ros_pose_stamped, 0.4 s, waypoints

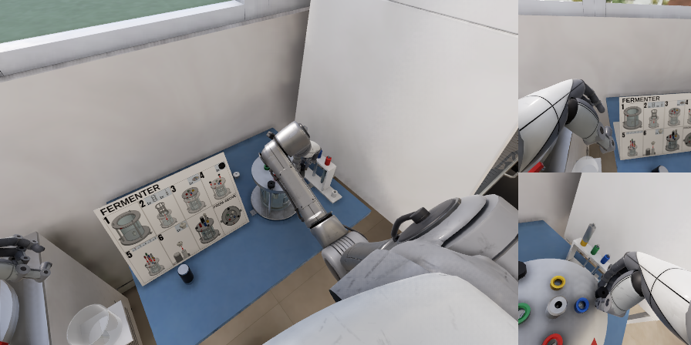R 544 -514 969, 1 2 -100, 21 -98 -1, 20, tips 16 32 134, 25 68 135, 7 68 135, -11 47 60. L 539 203 1122, 12 -56 -82, -98 -21 0, 18, tips 16 -27 122, 18 -75 123, 7 -47 80, -11 -43 71. Base. Head -34 48. Camera 121 -43 1618, 55 -37 -75, -56 -83 0
right_pose: {position: {x: 0.5436, y: -0.5142, z: 0.9687}, orientation: {x: -0.994, y: -0.105, z: -0.008, w: 0.007}}
right_gripper: {position: 0.0197}
right_thumb: {thumb_x: 0.0155, thumb_y: 0.0323, thumb_z: 0.1343}
right_index: {index_x: 0.0254, index_y: 0.0681, index_z: 0.1353}
right_middle: {middle_x: 0.0067, middle_y: 0.0682, middle_z: 0.1353}
right_ring: {ring_x: -0.0107, ring_y: 0.0467, ring_z: 0.0602}
left_pose: {position: {x: 0.5385, y: 0.2035, z: 1.1222}, orientation: {x: 0.741, y: -0.602, z: 0.232, w: 0.187}}
left_gripper: {position: 0.0178}
left_thumb: {thumb_x: 0.0158, thumb_y: -0.0270, thumb_z: 0.1224}
left_index: {index_x: 0.0176, index_y: -0.0748, index_z: 0.1233}
left_middle: {middle_x: 0.0070, middle_y: -0.0472, middle_z: 0.0800}
left_ring: {ring_x: -0.0106, ring_y: -0.0433, ring_z: 0.0712}
base: {forward: 0.0000, left: 0.0000, turn_left: 0.000}
head: {pan: -0.592, tilt: 0.838}

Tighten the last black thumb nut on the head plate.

right_pose: {position: {x: 0.5430, y: -0.5136, z: 0.9691}, orientation: {x: -0.975, y: -0.221, z: 0.000, w: 0.002}}
right_gripper: {position: 0.0219}
right_thumb: {thumb_x: 0.0155, thumb_y: 0.0313, thumb_z: 0.1343}
right_index: {index_x: 0.0258, index_y: 0.0701, index_z: 0.1356}
right_middle: {middle_x: 0.0066, middle_y: 0.0692, middle_z: 0.1353}
right_ring: {ring_x: -0.0107, ring_y: 0.0468, ring_z: 0.0602}
left_pose: {position: {x: 0.5380, y: 0.2027, z: 1.1226}, orientation: {x: 0.741, y: -0.602, z: 0.233, w: 0.187}}
left_gripper: {position: 0.0174}
left_thumb: {thumb_x: 0.0157, thumb_y: -0.0278, thumb_z: 0.1227}
left_index: {index_x: 0.0179, index_y: -0.0746, index_z: 0.1234}
left_middle: {middle_x: 0.0070, middle_y: -0.0472, middle_z: 0.0801}
left_ring: {ring_x: -0.0106, ring_y: -0.0439, ring_z: 0.0711}
base: {forward: 0.0000, left: 0.0001, turn_left: 0.001}
head: {pan: -0.591, tilt: 0.838}
